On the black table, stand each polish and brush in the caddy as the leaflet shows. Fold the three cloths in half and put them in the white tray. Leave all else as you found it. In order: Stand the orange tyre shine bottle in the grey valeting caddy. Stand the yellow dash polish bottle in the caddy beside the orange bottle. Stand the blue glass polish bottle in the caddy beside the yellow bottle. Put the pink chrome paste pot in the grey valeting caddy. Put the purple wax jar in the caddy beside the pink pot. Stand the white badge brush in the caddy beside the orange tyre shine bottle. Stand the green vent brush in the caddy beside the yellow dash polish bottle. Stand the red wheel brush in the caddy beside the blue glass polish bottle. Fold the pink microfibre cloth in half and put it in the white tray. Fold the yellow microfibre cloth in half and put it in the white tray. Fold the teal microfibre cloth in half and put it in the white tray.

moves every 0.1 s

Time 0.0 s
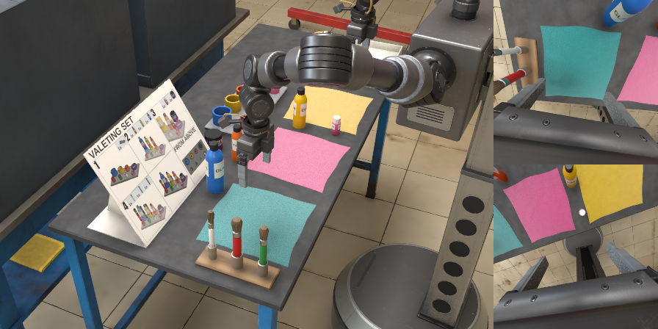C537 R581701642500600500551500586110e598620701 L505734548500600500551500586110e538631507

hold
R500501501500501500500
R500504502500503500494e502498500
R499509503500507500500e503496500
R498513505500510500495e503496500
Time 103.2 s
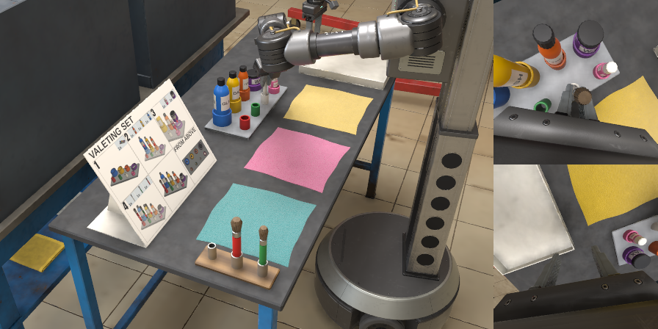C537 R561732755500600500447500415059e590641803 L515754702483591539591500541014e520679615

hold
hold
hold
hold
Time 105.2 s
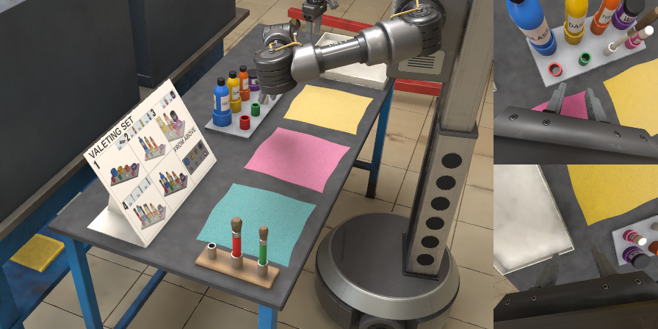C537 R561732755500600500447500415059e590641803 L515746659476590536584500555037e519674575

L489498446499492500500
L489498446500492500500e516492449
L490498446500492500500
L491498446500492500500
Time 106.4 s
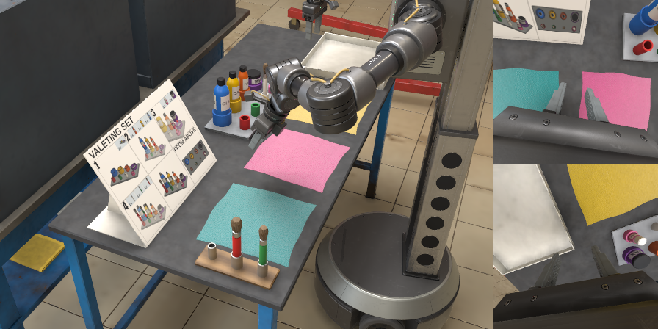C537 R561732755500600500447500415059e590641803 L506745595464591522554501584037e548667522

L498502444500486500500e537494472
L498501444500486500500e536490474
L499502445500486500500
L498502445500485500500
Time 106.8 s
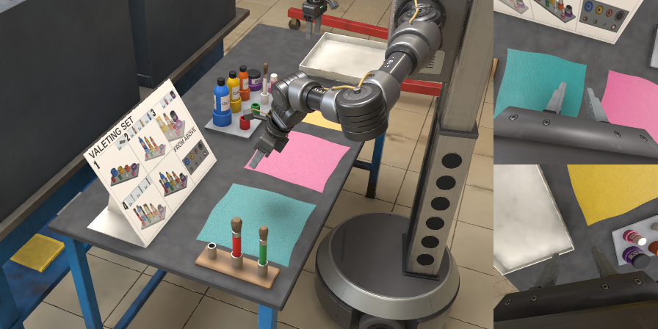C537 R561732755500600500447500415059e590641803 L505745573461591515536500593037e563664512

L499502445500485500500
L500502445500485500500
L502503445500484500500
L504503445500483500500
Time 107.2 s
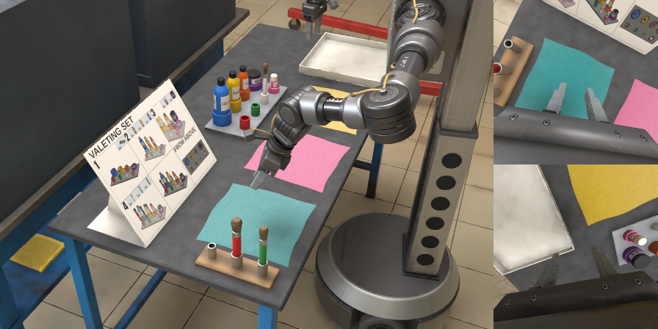C537 R561732755500600500447500415059e590641803 L506746551458591507516500599037e575661506

L507503446500483500500
L509504446499483500503
L512505447499483500500
L514506448500482500503
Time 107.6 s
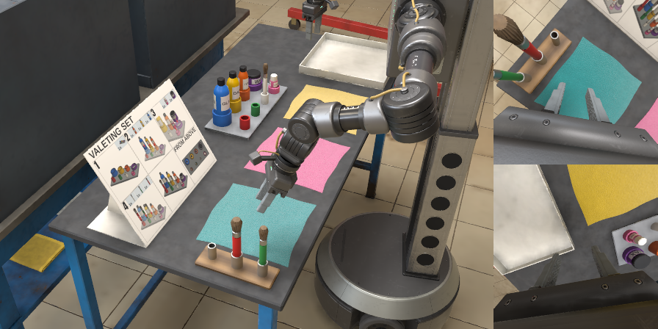C537 R561732755500600500447500415059e590641803 L509748530458591497493501600040e585658502

L515505450500482500500
L516506452500482500500
L515505456500484500500
L514505460500485500500
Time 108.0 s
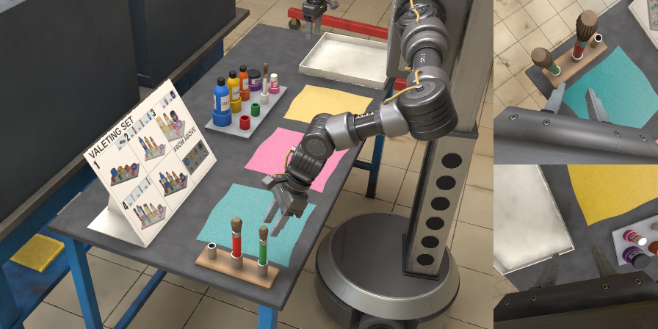C537 R561732755500600500447500415059e590641803 L515750511460591487470500595040e592655501

L510503470499489500500e510499497
L507502480499492500500
L503501490
hold
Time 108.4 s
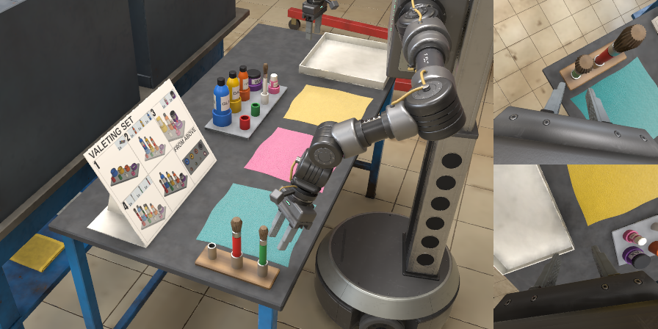C537 R561732755500600500447500415059e590641803 L518751502462591482459501591040e595654500

hold
hold
hold
L497501499
L494502498
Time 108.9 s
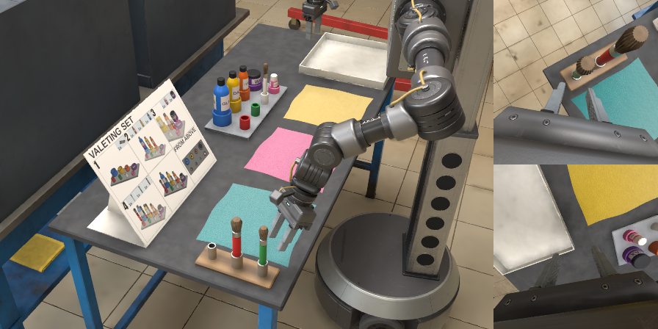C537 R561732755500600500447500415059e590641803 L517752502462591482459501591040e594654500

L489504496501500501500
L486506494
L484507493
L485506494
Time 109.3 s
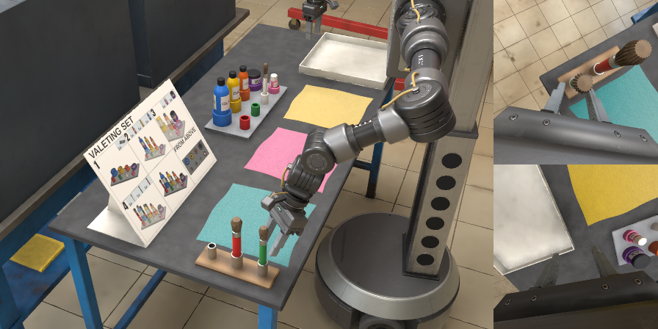C537 R561732755500600500447500415059e590641803 L512754500461591483459500591040e590656501

L487504495
L491503496
L495502498
hold
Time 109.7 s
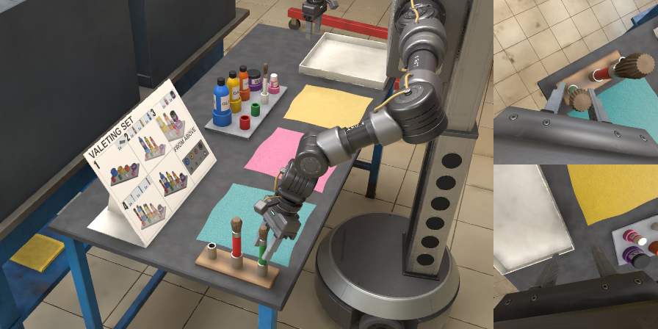C537 R561732755500600500447500415059e590641803 L509755498461591483459500591040e587658502

hold
hold
L500499500500500500495
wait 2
L500500500500500500495
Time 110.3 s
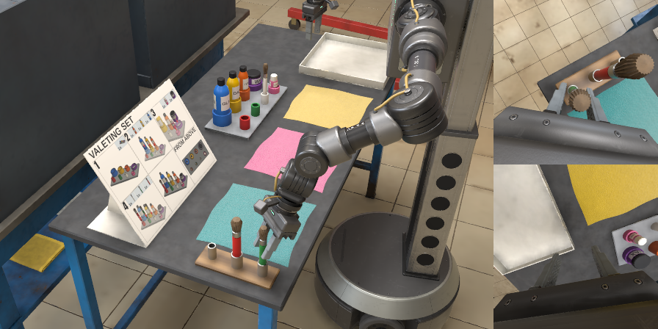C537 R561732755500600500447500415059e590641803 L509755498461591483459500591035e587658502

hold
L500500500500500500495
hold
L500500500500500500495
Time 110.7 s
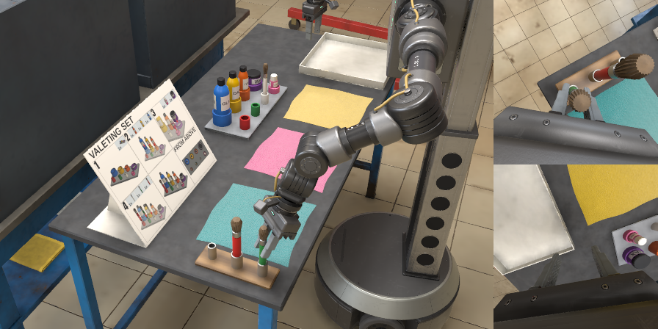C537 R561732755500600500447500415059e590641803 L509755498461591483459500591025e587658502

hold
L500500500500500500495
hold
L500500500500500500495
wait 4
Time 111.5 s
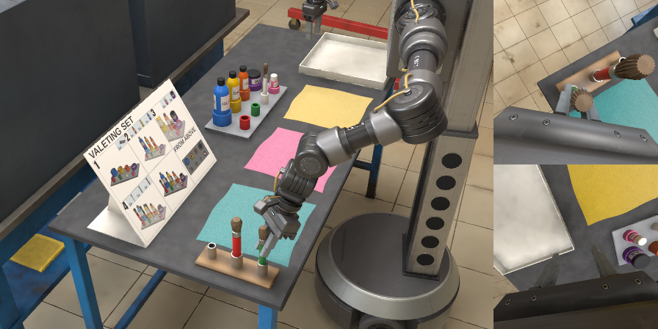C537 R561732755500600500447500415059e590641803 L509755498461591483459500591018e587658502

L500494500
L500486500
L500473500
L501464502500501500500
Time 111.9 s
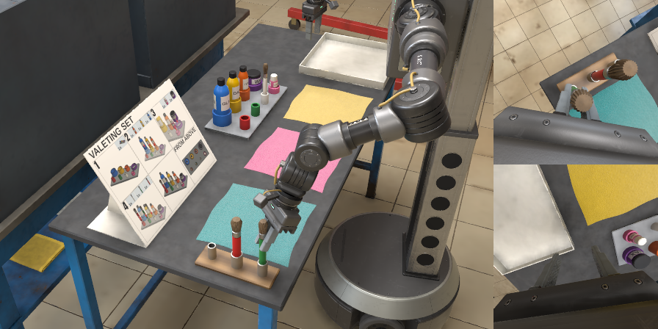C537 R561732755500600500447500415059e590641803 L509748498461591483459500591018e589657501

L500461508500503500500
L499466517500506500500
L496478529500510500500
L494490540500514500500
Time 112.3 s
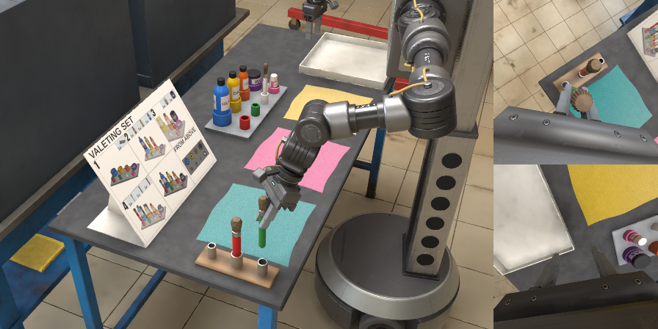C537 R561732755500600500447500415059e590641803 L508737506460590486468500595018e592654501

L493497548500517500500
L494499550500518500500
L495499551500518500500
L496499550501517500500
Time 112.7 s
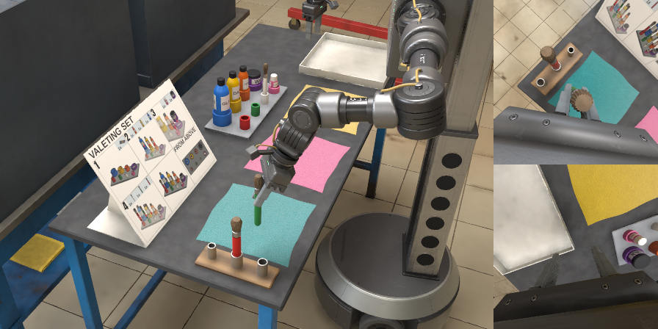C537 R561732755500600500447500415059e590641803 L505736526458590496491500600018e588655502

L496499552501517500500
L496499553500517500500
L497499554500516500500
L498499554500516500500
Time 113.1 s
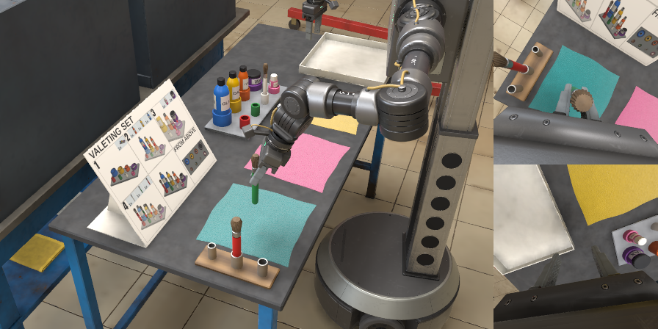C537 R561732755500600500447500415059e590641803 L504736546458590506514500599018e580658504

L499499553500515500500
L501500554500515500500e470505512
L502500554501514499500
L502499553500514500500
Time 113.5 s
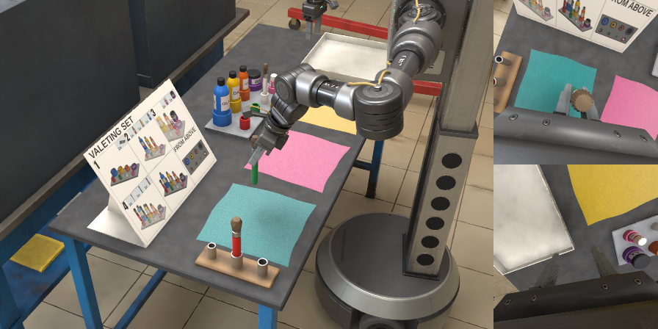C537 R561732755500600500447500415059e590641803 L504736567460591514533500594018e569660508

L503500554500513500500
L503500554500513500500
L503499554501512500500
L503499553500512500500
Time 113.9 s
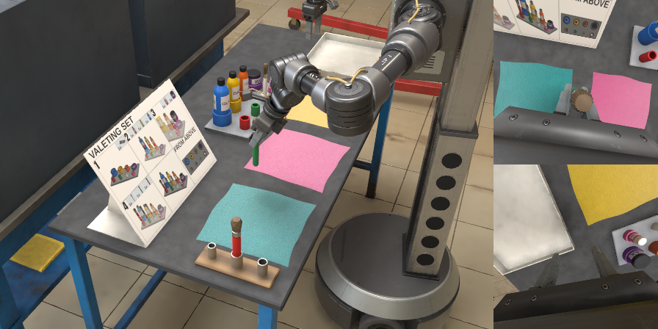C537 R561732755500600500447500415059e590641803 L505736588463590521549500587018e555664517

L504500553500512500500e463504531
L503500553500513500500e464503533
L503500553500513500500e465502536
L504500554500513500500
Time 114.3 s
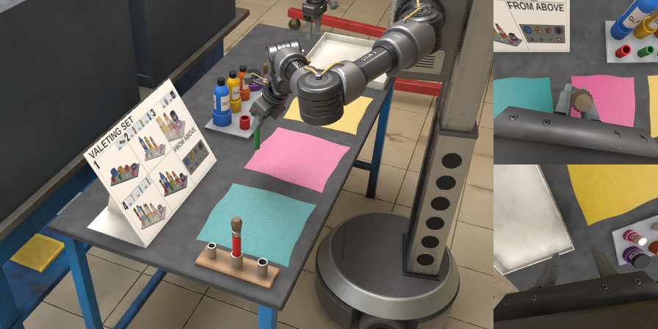C537 R561732755500600500447500415059e590641803 L507736609467591527563500578018e541665529

L503499553500513500500
L503499553501513500500
L503499553501512500500
L502500553500511500500
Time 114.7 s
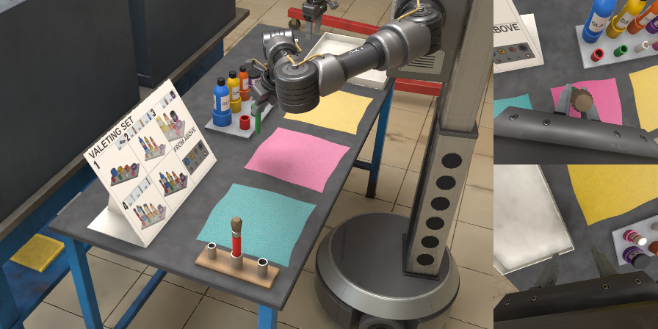C537 R561732755500600500447500415059e590641803 L508736630472590532575500566018e529667545

L501500553500508500500
L500500553500505500500
L500499552500503500500e481499552
L499499551500502500500e484497552
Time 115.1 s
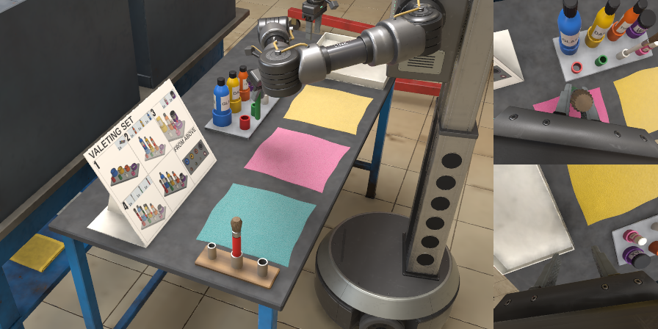C537 R561732755500600500447500415059e590641803 L507736651475591534580500560018e520668565

L499499552500502500500e487498552
L499500552500503500500e490499551
L499500552
L498501551501502500500
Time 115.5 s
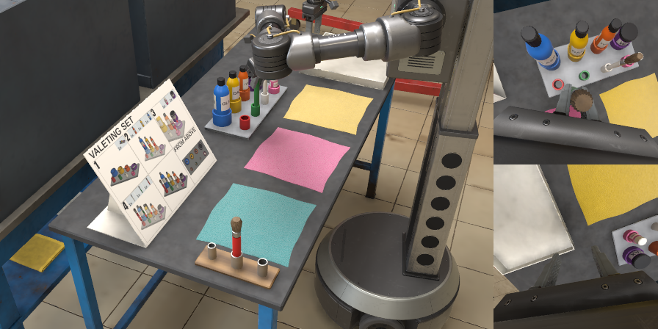C537 R561732755500600500447500415059e590641803 L507736671476591534581500558018e516668585

L498506545501502501500
L499512536501502501500
L500516520
L500515508500501500500
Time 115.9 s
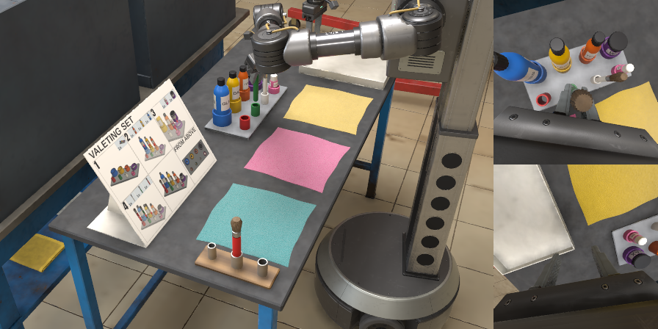C537 R561733755500600500447500415059e590641803 L506741684476590535583500556018e516671599

L500509500
hold
hold
L500500500
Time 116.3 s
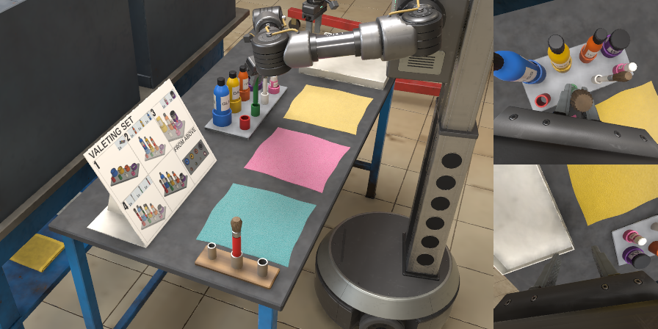C537 R561732755500600500447500415059e590641803 L506742683477591535583500556018e517673599

hold
L500500499
L501500498
L501501498
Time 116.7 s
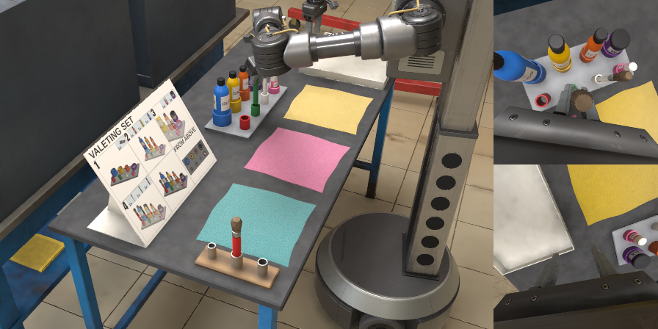C537 R561732755500600500447500415059e590641803 L506743683477591535583500556018e517673599

L501502498
L500503499
L500504499
L500506500
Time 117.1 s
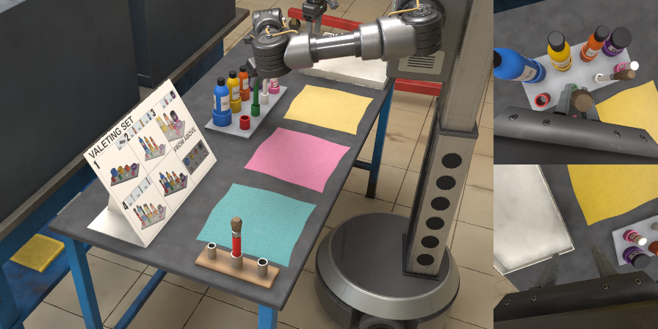C537 R561732755500600500447500415059e590641803 L507744683477591535583500556018e517674598

L500506500
L500506500
L500506500
L500506499
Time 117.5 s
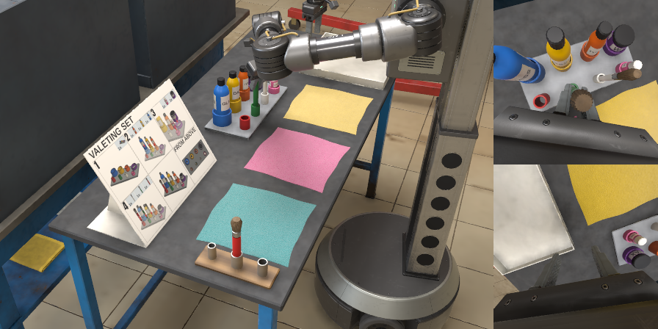C537 R561732755500600500447500415059e590641803 L506747683477591535583500556018e517675598

L500506500
L500505500
L500505500
L500505500
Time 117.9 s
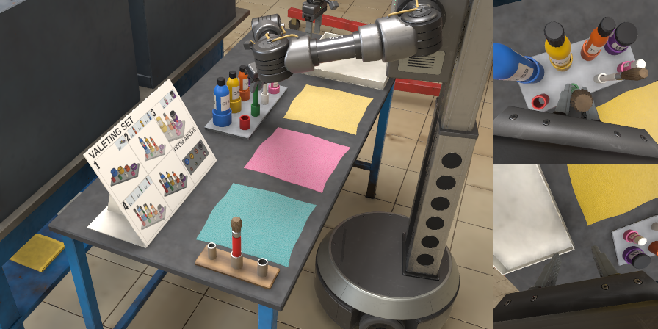C537 R561732755500600500447500415059e590641803 L506749683477591535583500556018e517677598

L500506499
L500506500
L500506500
L500506500
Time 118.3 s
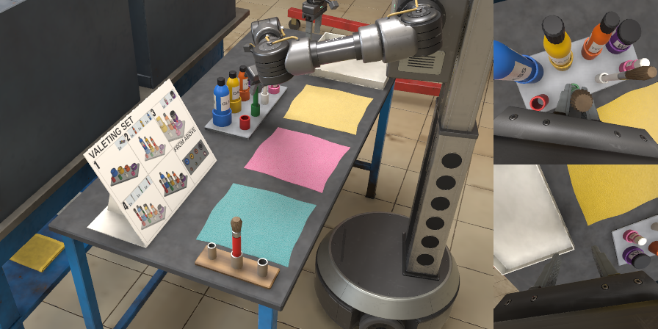C537 R561732755500600500447500415059e590641803 L506751683477591535583500556018e518679598

L501506500
L500505499
L500505500
L500505500
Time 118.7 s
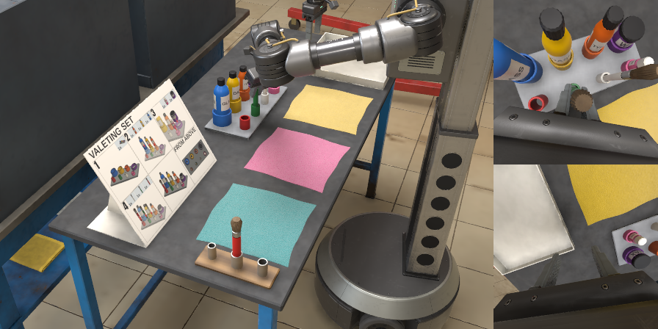C537 R561732755500600500447500415059e590641803 L506753683477591535583500556018e518680598

L500504500
L500503500
L500500500
hold
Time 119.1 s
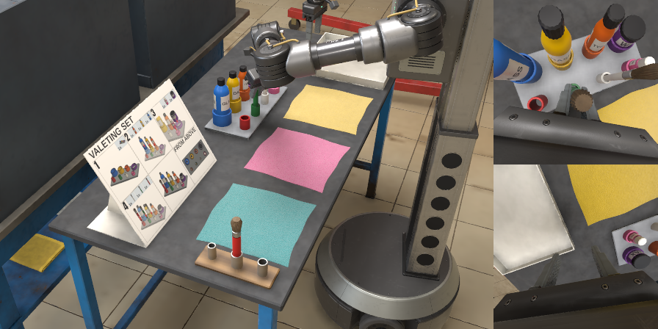C537 R561732755500600500447500415059e590641803 L506754683476591535583500556018e518681598

hold
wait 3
L501500500500500500525
hold
hold
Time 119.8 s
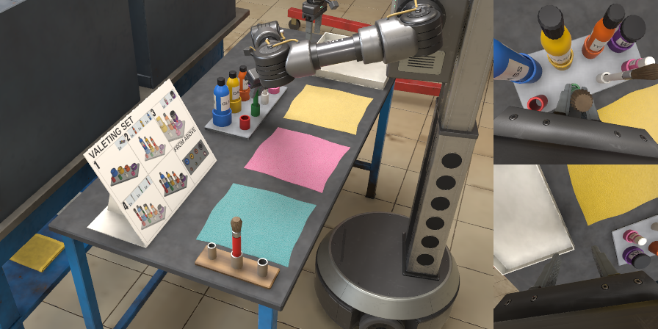C537 R561732755500600500447500415059e590641803 L506754683476591535583500556018e518681598

L500500499
hold
hold
hold
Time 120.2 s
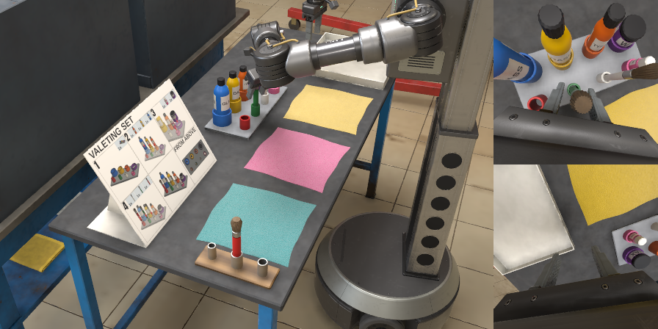C537 R561732755500600500447500415059e590641803 L506754683477591535583500556043e518681598

hold
hold
hold
L503497496
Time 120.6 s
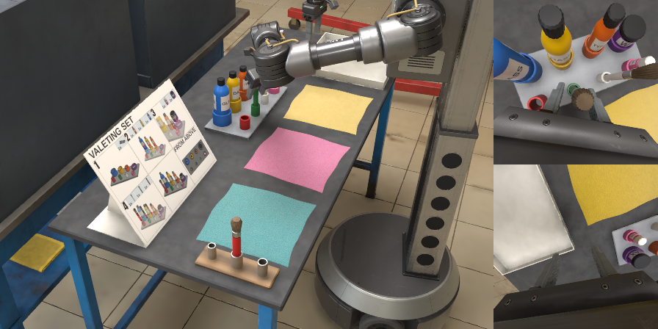C537 R561732755500600500447500415059e590641803 L506754683477591535583500556043e518681598

L507494490
L512489481
L516486473500499500500
L514486463500498500500
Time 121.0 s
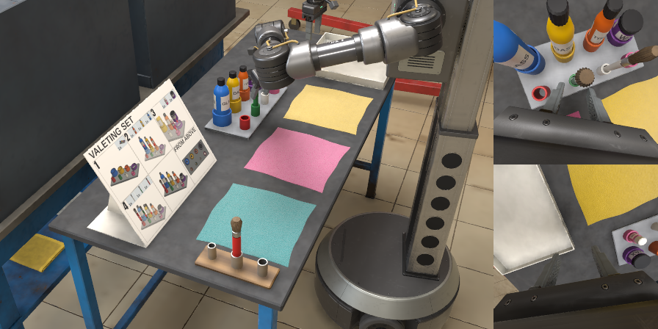C537 R561733755500600500447500415059e590641803 L511750676476591535583500556043e518679592

L509489457500496500500
L502493452500494500500
L496496450500493500500e506493455
L493498449500492500500
